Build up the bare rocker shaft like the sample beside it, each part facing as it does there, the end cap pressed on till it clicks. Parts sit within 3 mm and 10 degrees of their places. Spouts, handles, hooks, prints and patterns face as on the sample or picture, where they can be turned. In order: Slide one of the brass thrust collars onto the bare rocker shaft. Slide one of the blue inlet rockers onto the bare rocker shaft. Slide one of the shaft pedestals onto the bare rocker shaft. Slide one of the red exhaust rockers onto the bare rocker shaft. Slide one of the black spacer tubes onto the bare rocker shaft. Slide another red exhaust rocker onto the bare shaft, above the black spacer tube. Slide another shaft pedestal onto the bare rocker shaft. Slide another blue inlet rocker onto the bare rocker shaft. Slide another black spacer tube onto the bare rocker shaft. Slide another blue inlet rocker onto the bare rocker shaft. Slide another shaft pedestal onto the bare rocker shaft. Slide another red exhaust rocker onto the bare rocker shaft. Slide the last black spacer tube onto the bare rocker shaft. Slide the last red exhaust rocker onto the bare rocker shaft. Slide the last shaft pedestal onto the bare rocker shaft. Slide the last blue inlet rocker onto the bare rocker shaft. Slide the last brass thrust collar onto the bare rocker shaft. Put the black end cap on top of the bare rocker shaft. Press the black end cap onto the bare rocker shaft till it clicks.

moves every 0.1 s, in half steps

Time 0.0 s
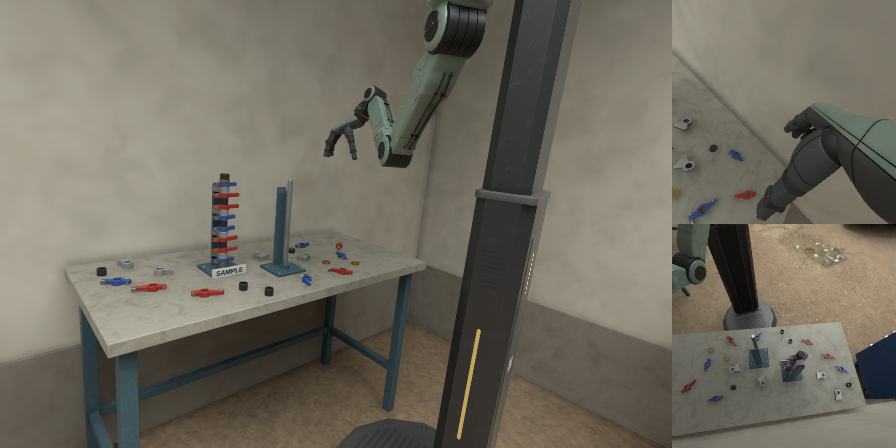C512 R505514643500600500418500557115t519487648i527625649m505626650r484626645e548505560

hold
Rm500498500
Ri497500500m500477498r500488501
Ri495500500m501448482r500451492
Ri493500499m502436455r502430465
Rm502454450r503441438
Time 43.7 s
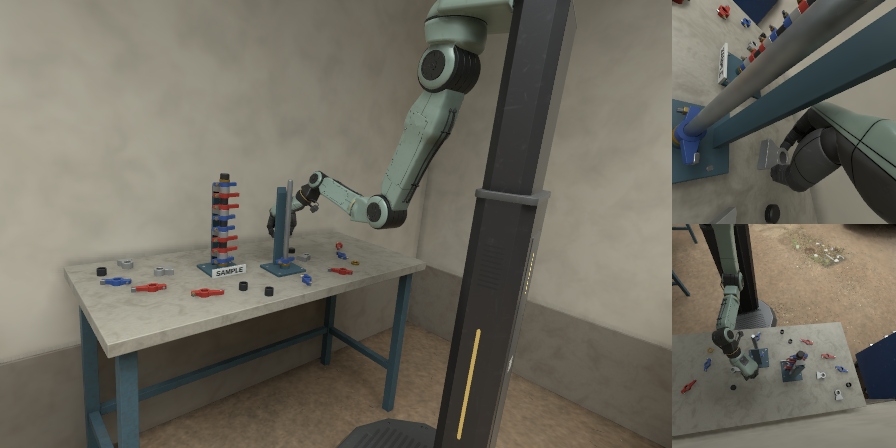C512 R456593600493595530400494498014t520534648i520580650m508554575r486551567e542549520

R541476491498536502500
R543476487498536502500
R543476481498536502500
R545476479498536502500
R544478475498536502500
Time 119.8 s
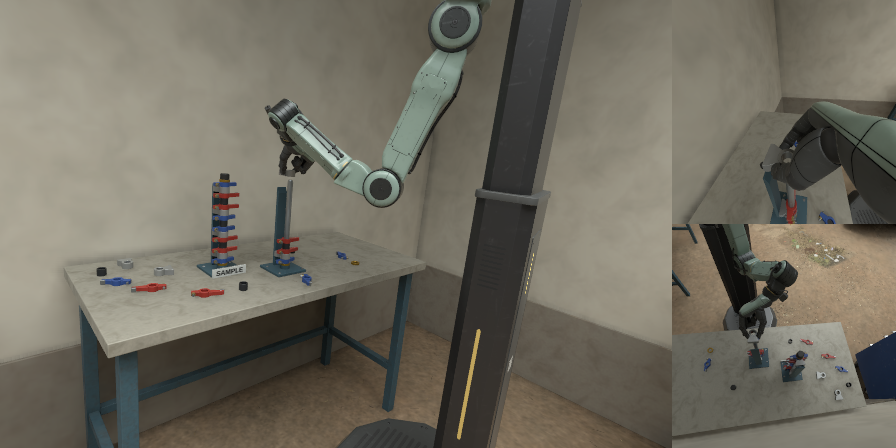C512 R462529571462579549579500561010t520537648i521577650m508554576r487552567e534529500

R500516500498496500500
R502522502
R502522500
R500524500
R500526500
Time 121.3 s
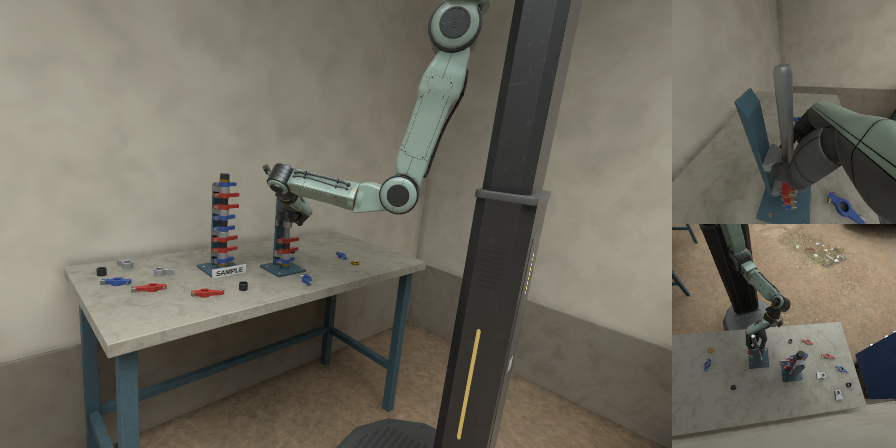C512 R462576571461579548578500562010t520537648i521577650m508554576r487552567e545532497

R498548498
R498532498
R500514498
hold
hold
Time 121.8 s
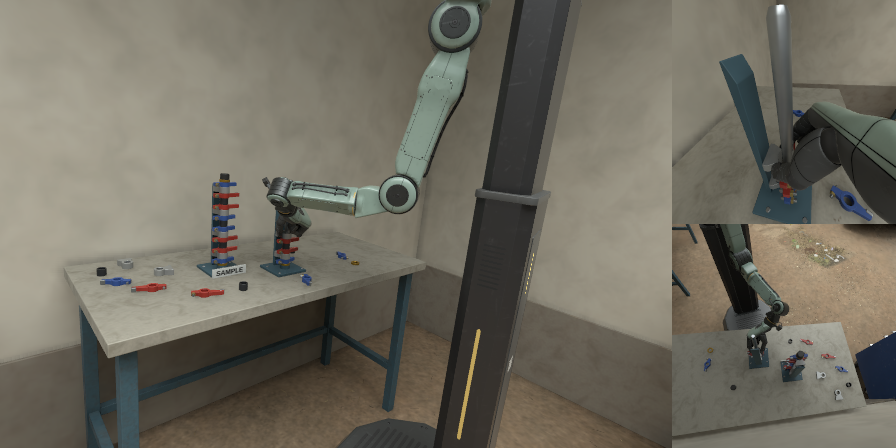C512 R462584571461579548578500563010t520537648i521578650m508554576r487552567e544532497

R498500500t502510497i501489497
Rt499500500i500499500
Rt500499500i500501500
hold
Rt500499500
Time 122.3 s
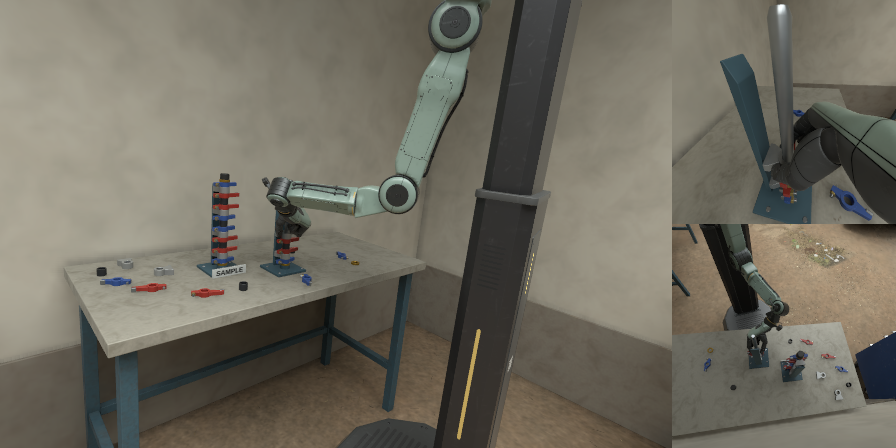C512 R462584571461579548578500563013t519536648i521580650m508554576r487552567e544532497

Ri500500499
Rt501495500i500504500m500500501r500500501
Rt501489500i499509500m500499506r500498506
Rt500490500i498509500m500499507
Ri499504500m500500507r500499506
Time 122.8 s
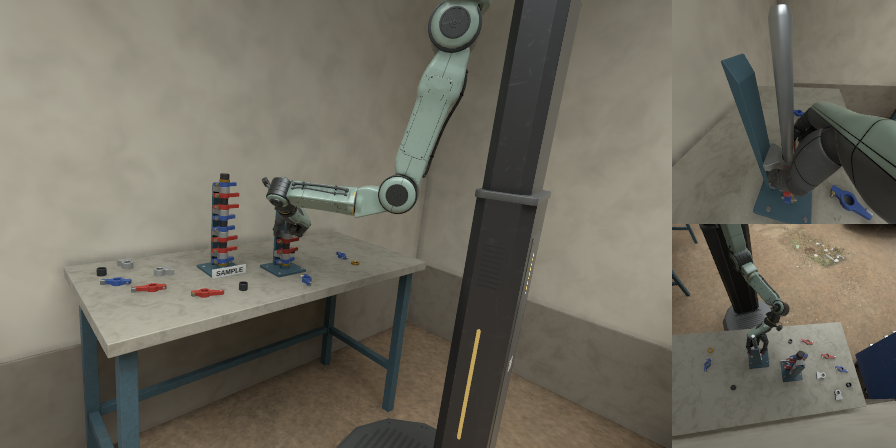C512 R462584571461579548578500563027t520525648i520589650m508553582r487550572e544532497

Ri499500500m500500507r500499506
Rm500499506r500499506
R502488498i500499500
R502470498r500499502
R507458491m499500501
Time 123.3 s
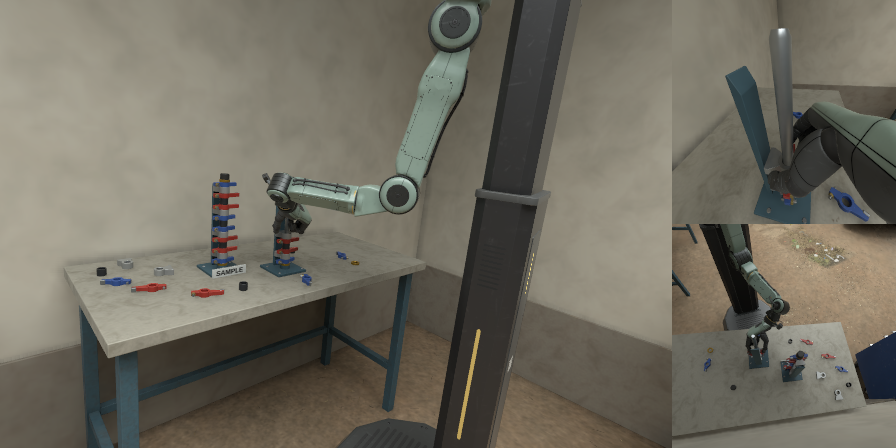C512 R462579571461579548578501563027t519524648i520588650m508552589r487548579e545532497

R517454481r500500501
R523462478502498500500m500500501
R525476482502496500500
R532492496500490500500t500496500i500504500
R541504517500482500500t500493500i500507500
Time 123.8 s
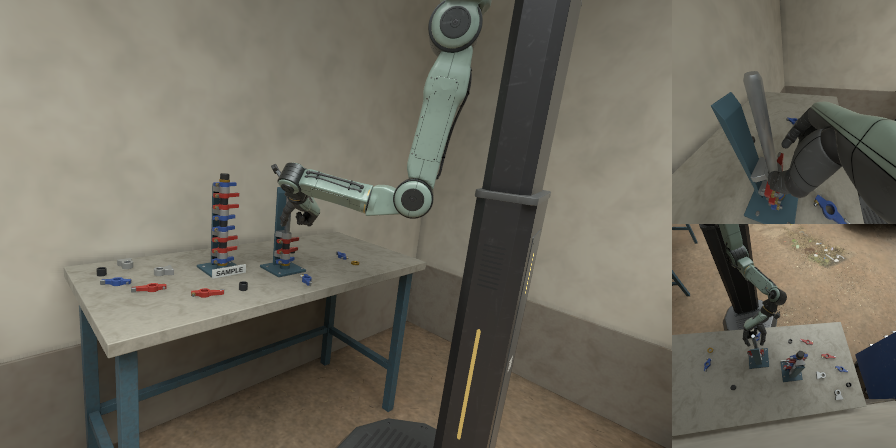C512 R470572567459579545574500567030t519522648i520590650m508552589r487549580e554533495

R551514535500474498500t500490500i500510500
R558518548500468498500t500489500i500511500
R558520554500468500500t500489500i500511500
R552522552500470500500t500489500i500511500
R546522551500470500500t500492500
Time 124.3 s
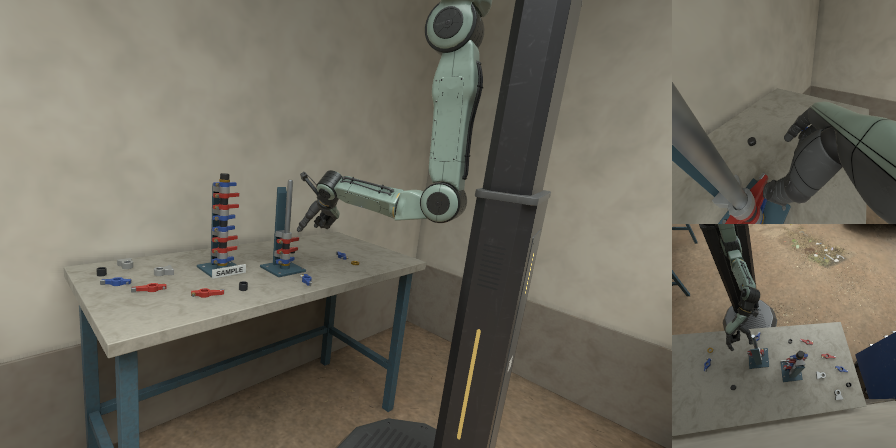C512 R484578580448580530551501586055t519506649i520608650m508552590r487549580e571533487

R544522549500472500500
R541520547502474500500
R539520545502476500500
R535518544502478500500
R533516542502480498500
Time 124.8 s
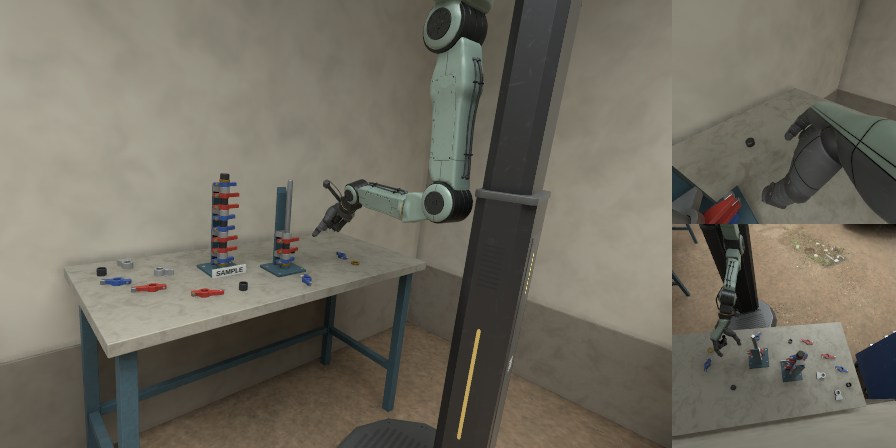C512 R494583591443580517529500596059t519503649i520609650m508552590r487549580e571533481

R531516540500480498500
R531516538500480500500
R531514540502480500500
R533516540502480498500
R533518540500480498500
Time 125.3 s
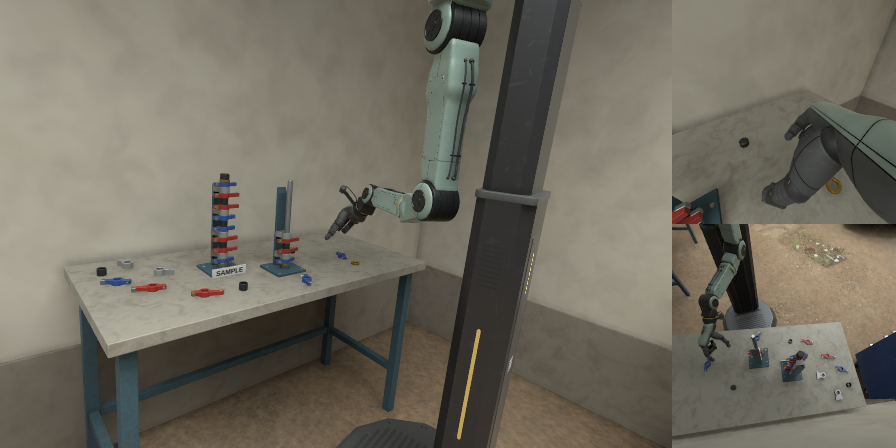C512 R502587601441580507511500599059t519503649i520609650m508552590r487549580e565533486

R533520542500478498500
R535518546502476498500
R538522549500472498500
R542526555500470498500
R544528557502470498500
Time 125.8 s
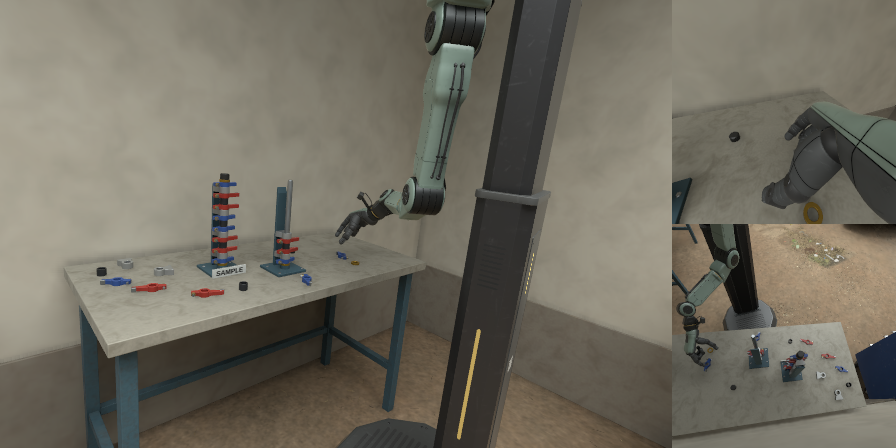C512 R514594615442581490483500599059t519503649i520609650m508552590r487549580e562533505

R542528555502470498500
R538528551500472496500
R531528546500476496500
R523528536502482498500
R512526523502490498500
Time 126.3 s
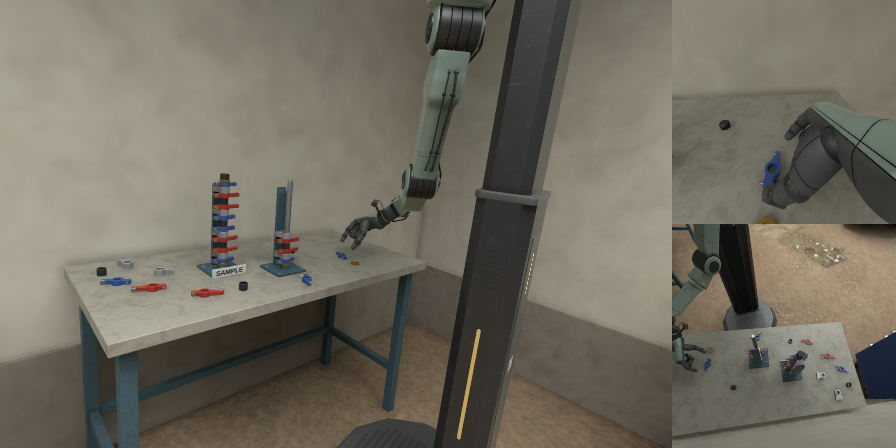C512 R523602626446582478462500592059t519503649i520609650m508552590r487549580e565525532

R503522512500496498500
R498514504
R498510500
hold
hold
hold
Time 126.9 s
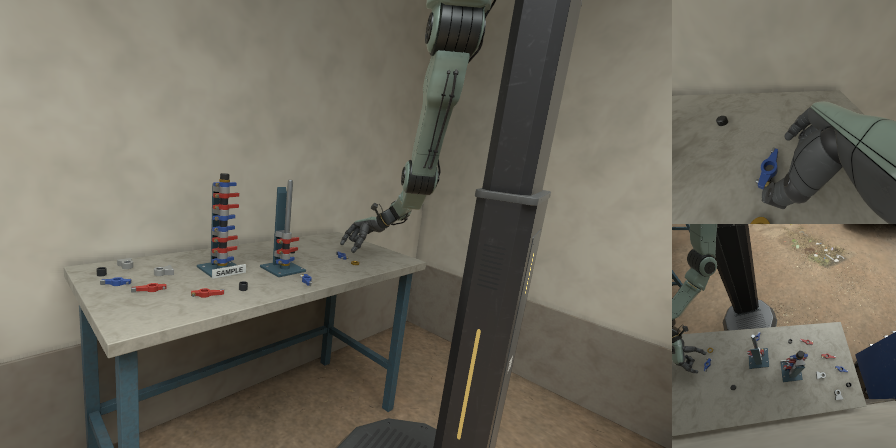C512 R523605627447582477461500592059t519503649i520609650m508552590r487549580e565523537

R496502500
R486510495
R475520490500502500500
R475530488500504500500
R479532489
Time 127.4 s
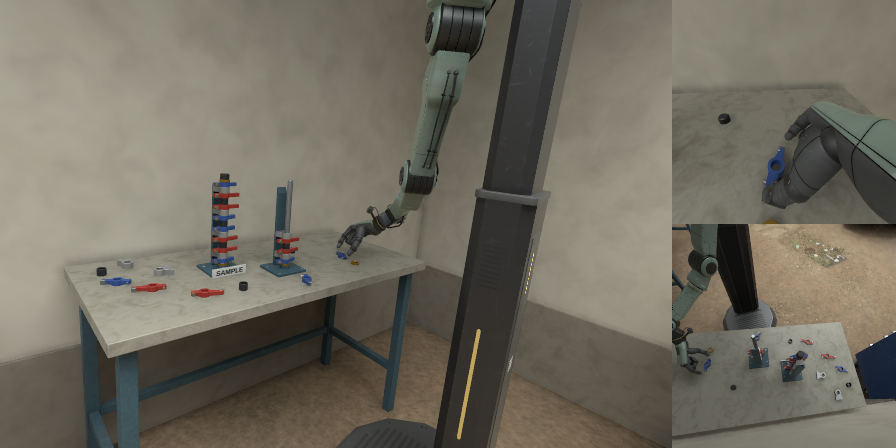C512 R518610626447582478462500592059t519503649i520609650m508552590r487549580e564523537

R490528495
R498520498
R500510500
hold
hold
